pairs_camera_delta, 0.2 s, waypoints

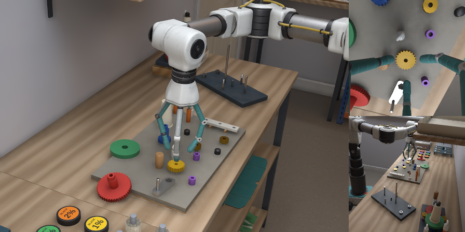R 10 90 1251, -6 88 47, 80 32 -50, 53, tips 0 -33 199, 29 17 200, -29 17 200. Base. Camera 746, 6 -88 -47

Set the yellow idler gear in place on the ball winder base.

position x=-2 y=+1 z=+0 rotation rx=-0.1 ry=+0.9 rz=+0.4 grip=+1 thumb thumb_x=+0 thumb_y=+0 thumb_z=+0 index index_x=+0 index_y=+0 index_z=+0 middle middle_x=+0 middle_y=+0 middle_z=+0 | base forward=+0 left=+0 turn_left=+0.0
